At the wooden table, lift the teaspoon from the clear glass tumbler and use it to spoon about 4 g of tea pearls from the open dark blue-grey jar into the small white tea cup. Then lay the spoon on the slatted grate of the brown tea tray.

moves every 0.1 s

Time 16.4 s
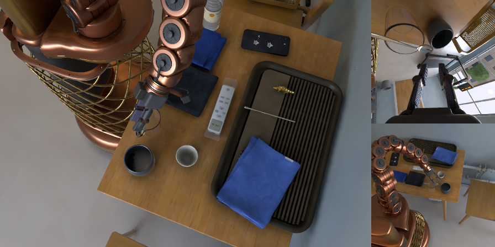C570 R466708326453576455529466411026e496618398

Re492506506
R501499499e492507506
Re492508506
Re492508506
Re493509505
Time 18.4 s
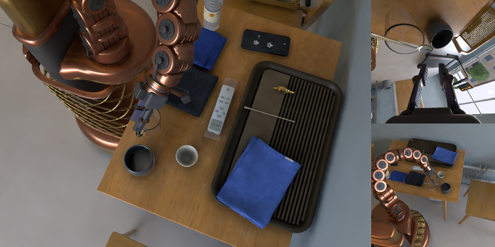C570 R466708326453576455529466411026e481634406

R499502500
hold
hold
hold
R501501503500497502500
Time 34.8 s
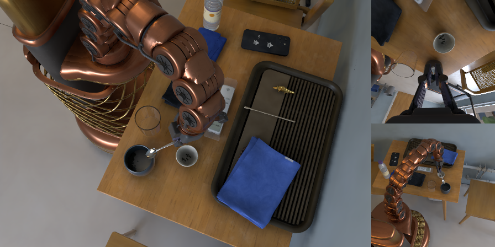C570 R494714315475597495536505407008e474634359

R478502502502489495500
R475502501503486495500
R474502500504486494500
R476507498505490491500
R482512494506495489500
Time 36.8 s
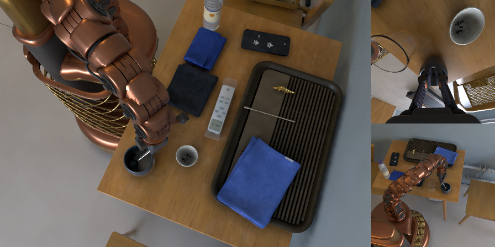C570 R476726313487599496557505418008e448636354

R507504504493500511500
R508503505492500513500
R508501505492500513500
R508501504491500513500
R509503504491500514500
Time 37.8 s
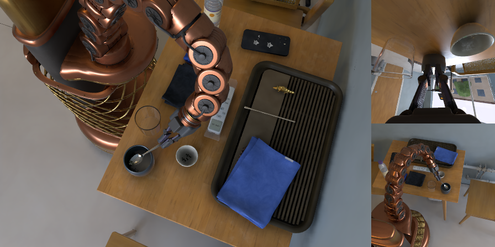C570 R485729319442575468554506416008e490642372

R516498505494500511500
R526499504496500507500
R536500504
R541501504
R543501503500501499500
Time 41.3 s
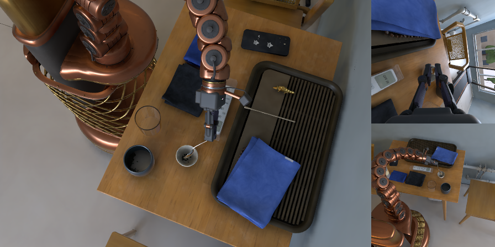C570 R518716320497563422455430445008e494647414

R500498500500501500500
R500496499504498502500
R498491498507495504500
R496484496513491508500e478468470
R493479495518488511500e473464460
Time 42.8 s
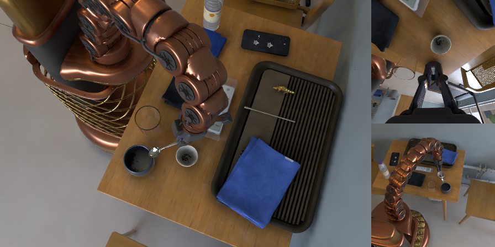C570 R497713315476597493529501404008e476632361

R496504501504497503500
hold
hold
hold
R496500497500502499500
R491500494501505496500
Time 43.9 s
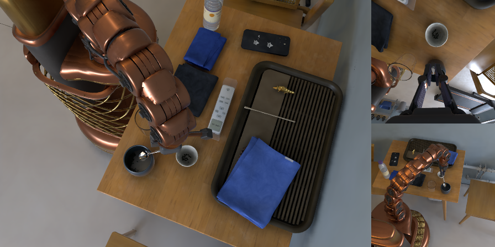C570 R486715309492600503513504401008e458633352

R483510499501502484500
R486510502501500485500
R488511503501500489500
R493512501500500497500
R497511500500500505500
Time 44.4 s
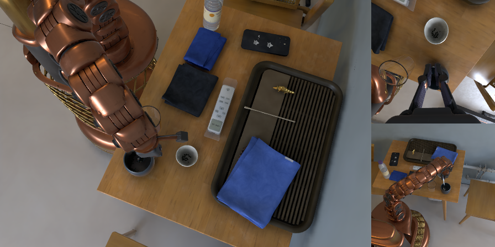C570 R479721309513599505512503401008e439636350

R500510500499500510500
R501510500499500512500
R500507500499500510500
R499505499500500507500
R497503500500500503500
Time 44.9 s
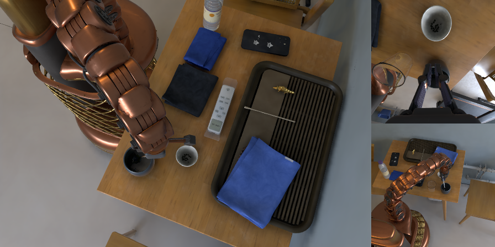C570 R479725309496600504512504401008e450636349

R495501501
R494500501
R495500501
R496500501
R498501501500500501500
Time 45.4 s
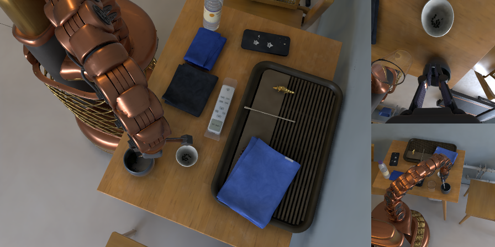C570 R476725309495600503512504401008e449636350

R501502501500500503500
R504503501500500506500
R507503500499500511500
R509503500499500514500
R510503501499500516500
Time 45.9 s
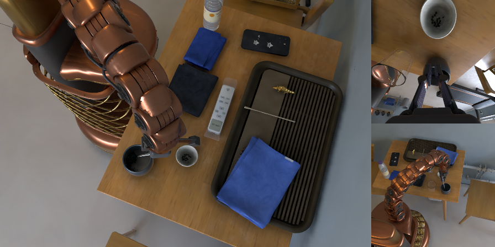C570 R478726309483599503511505401008e461637350

R509502501499500517500
R511502500498500517500
R510504500499500517500
R511505500499500517500
R511505499498499517500
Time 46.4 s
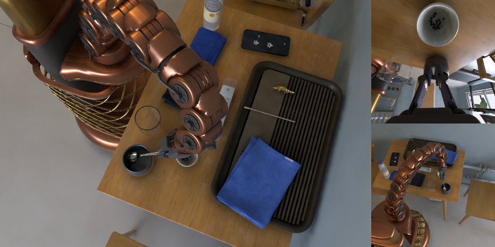C570 R484728310451587501509506401008e485645351

R510504499499499518500
R510500499499499517500
R514500502499497515500
R518499507499494512500
R525500511499489507500
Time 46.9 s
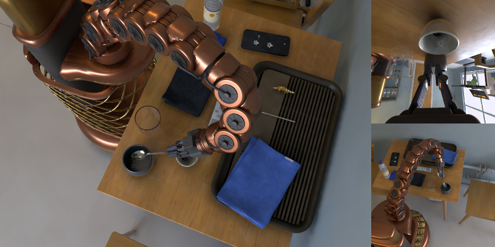C570 R492729311429570495513506401008e506657354

R531500515499485502500
R535499517500483500500
R536499517500483499500
R535500518500483499500
R534500518501484499500
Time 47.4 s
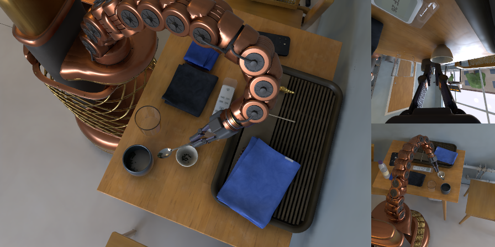C570 R508728319432569475539506408008e515657372

R533501512502489497500
R530502506503494494500
R522502502503497494500
R514501500503499495500
R507501499
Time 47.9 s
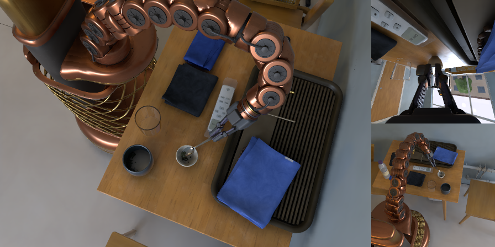C570 R524729324441575469552506415008e519657376

R503501499501500498500
R501500500
hold
hold
hold
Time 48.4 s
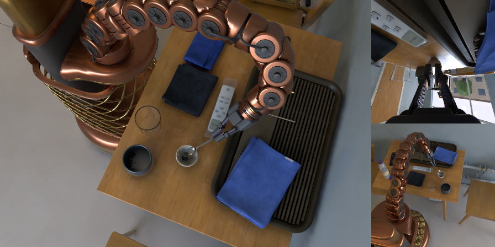C570 R524729323443576470553506415008e519657375

hold
hold
R500499499497501496500
R500497499494502492500
R500494498490504486500
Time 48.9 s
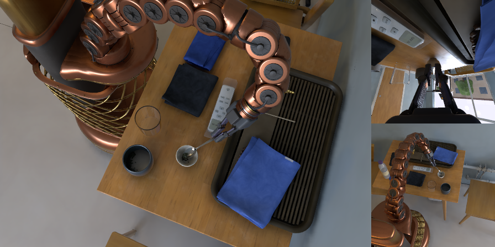C570 R524729323448579466551497414008e517654376

R501493497486506480500
R499490496484507476500
R499490496483507474500
R498488497482509474500
R495487499483512474500
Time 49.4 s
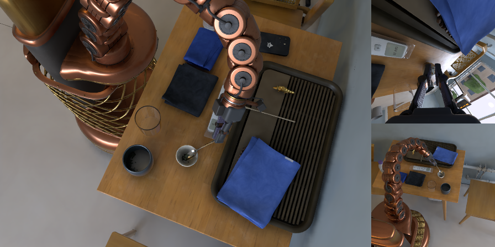C570 R524724321476582448530456415008e502643389

R493488499484514475500
R492488499484514475500
R493488498485515476500
R492489498486517477500
R492491498487517479500
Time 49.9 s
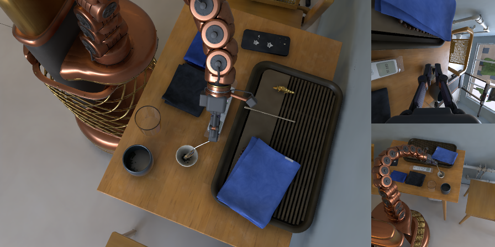C570 R520718320495571430480431431008e494643407

R493492498489515481500
R495495499492511487500
R497497499495506493500
R499499500498502497500
R500499500
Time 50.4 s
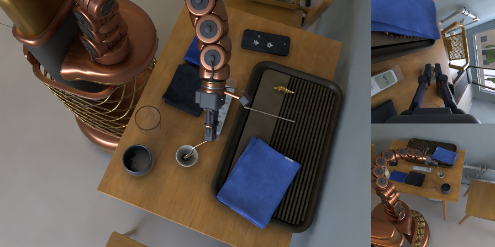C570 R518716319497563422455430445008e495649416

R500495499503498502500
R498490498508495505500
R496483497513491508500e480467472
R493480496518488511500e475463461
R489485495521486513500
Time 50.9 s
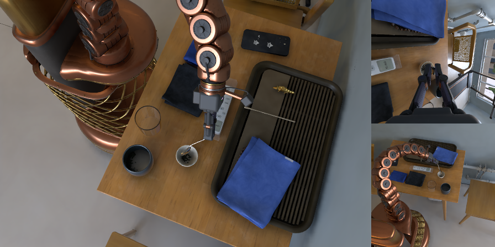C570 R516708318497578438473439425008e487636404

R483495494522485514500
R479501495523484514500
R477504496524484515500
R477505495524484515500
R477506496524484515500
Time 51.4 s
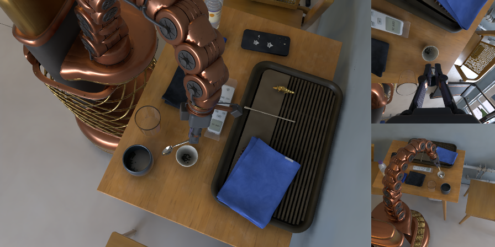C570 R506709316490595470507470405008e475627376

R477509497522485514500
R479513498519487513500
R484512500514490510500
R491508500509494507500
R496505500
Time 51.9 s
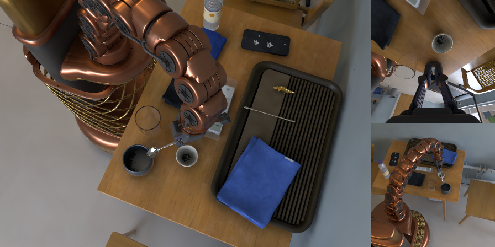C570 R496713315474597496530504405008e476633360

R499503500502499502500
R499501501
hold
hold
hold
R495500498500501498500
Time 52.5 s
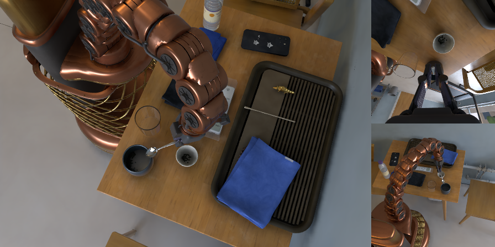C570 R496714315473596497531505405008e477633360

R488501495501502495500
R479501492502503493500
R475502490502504491500
R474505490503504488500
R477509491503503486500
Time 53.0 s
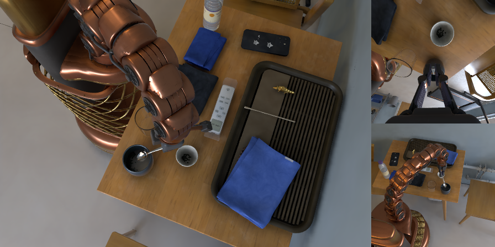C570 R485715311488599501526505404008e460632354

R482511494503501486500
R488512497502500487500
R493513500
R497513500
R499511500499500504500
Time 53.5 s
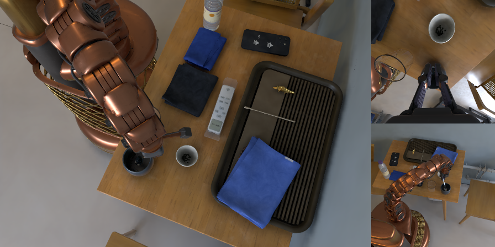C570 R479722309505600505526503403008e445635350

R498509501498500508500
R498507502498500509500
R498505501499500506500
R496502500
R494501499
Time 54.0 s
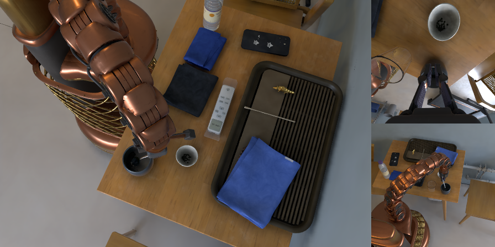C570 R478726309493600502525504403008e451636351

R493501499
R495501499
R496501499
R498501499500500501500
R501502500500500503500
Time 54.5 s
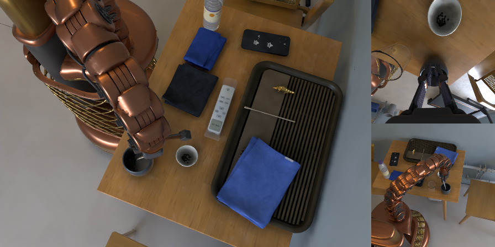C570 R476726309493600502525504403008e450636351

R504503501499500506500
R507503502498500509500
R508504502497500513500
R508503502497500515500
R509502501496500516500
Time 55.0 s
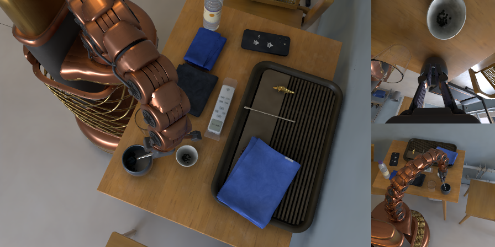C570 R479727310474597499524505403008e465637353

R509502501496500516500
R510503502497500516500
R510504502497500516500
R510505502496500516500
R510502502496500516500
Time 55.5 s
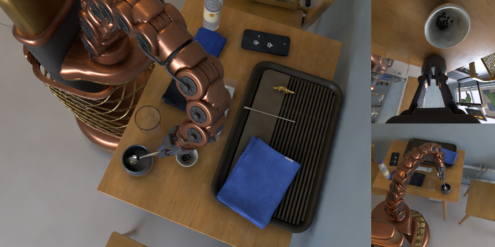C570 R483729311450586493523506403008e488645356

R511499502497499516500
R514498504497498515500
R517498506497497512500
R525500509498493508500
R533500513499489503500
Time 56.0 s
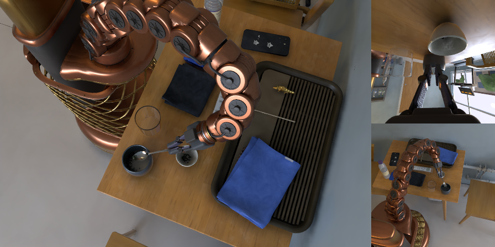C570 R493729314430569485527506404008e506654362

R540499515500487500500
R540500515501487499500
R540500515500487499500
R538500514500488499500
R534501510502492497500
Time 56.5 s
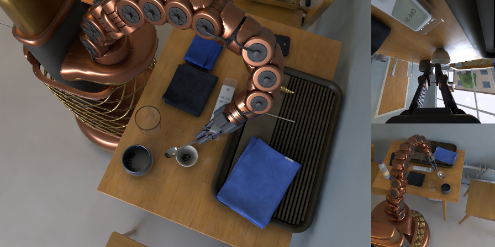C570 R514728322435569468549506413008e517657376

R529502505504496494500
R520502501504498493500
R512502500503499495500
R506502500501500497500
R503501500
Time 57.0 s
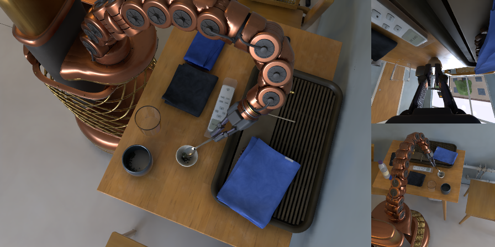C570 R524729324442576470553506415008e519657375

R501500500500500499500
hold
hold
hold
hold
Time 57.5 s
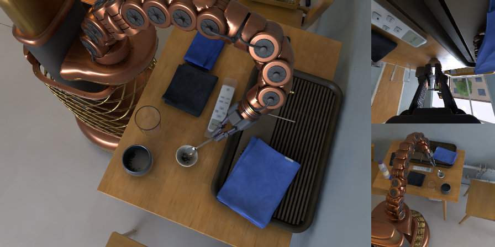C570 R524729324443577470553505415008e518657375

R500498499498501497500
R500497498495502492500
R500495497490504485500
R500493497486506480500
R500490497483507476500
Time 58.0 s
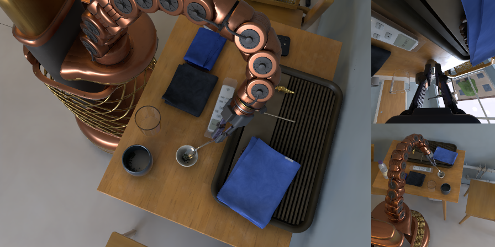C570 R524727322460582460545479413008e511649380

R500489496482508474500
R497488497483510474500
R494487498483512474500
R493488499484513475500
R493488500484514475500
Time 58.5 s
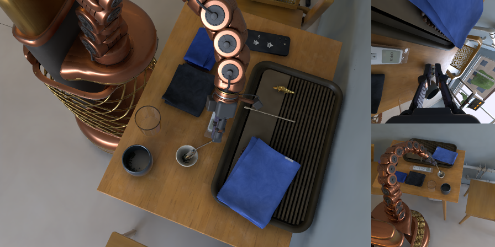C570 R522721321489578439507439421008e497641396

R493488499485515476500
R492489498486517477500
R492491497487517479500
R494492498489515481500
R494495499492511487500
